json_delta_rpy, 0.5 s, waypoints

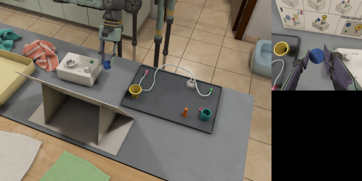R 683 99 158, 54 10 -84, 18 -98 0, 33. Camera 1402 550 938, -60 -26 -76, -41 91 2

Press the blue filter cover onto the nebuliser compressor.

{"arm": {"position": {"x": 18.8, "y": -96.5, "z": -13.5}, "rotation": {"roll": 0.0, "pitch": -0.2, "yaw": -10.4}, "grip": 0.00}}
